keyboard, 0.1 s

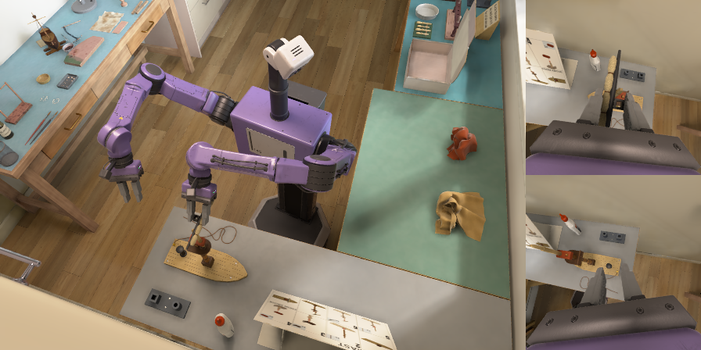R -489 941 521, 1 87 -50, -100 0 -3, 29. L -271 956 445, -17 81 -56, -95 0 30, 38. Base. Camera 1380, -6 85 53, 100 7 0

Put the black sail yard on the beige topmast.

L> a3 f1 s7 x15
